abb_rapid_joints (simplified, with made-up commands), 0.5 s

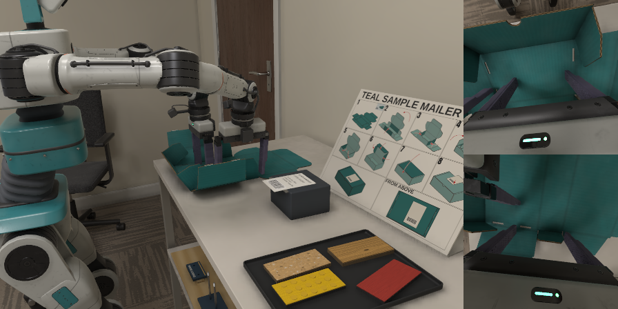R joints 89 25 -107 69 103 -68 132, 554 -132 30, -2 14 -99, 100 -1 -2, 128. L joints 87 8 -107 77 91 -72 67, 480 8 15, 0 0 -100, 2 100 0, 127. Torso joints 359. Base. Camera 146 -1130 462, 34 88 -33, 93 -37 -5
T_ROB_R: MoveAbsJ [88.7,24.8,-107.5,69.1,102.8,-68.0,132.1], v10, fine, tool0;
T_ROB_R: g_MoveTo 127.9;
T_ROB_L: MoveAbsJ [87.3,8.1,-107.2,76.6,91.4,-72.3,67.5], v10, fine, tool0;
T_ROB_L: g_MoveTo 127.2;
Set_torso [358.5];
Set_base [0.0,0.0,0.0];

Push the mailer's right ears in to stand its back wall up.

T_ROB_R: MoveAbsJ [89.1,25.0,-107.1,69.7,103.4,-69.3,131.9], v20, fine, tool0;
T_ROB_L: MoveAbsJ [85.5,7.4,-108.3,75.0,90.5,-70.7,67.1], v20, fine, tool0;
T_ROB_L: g_MoveTo 127.6;
Set_torso [357.2];
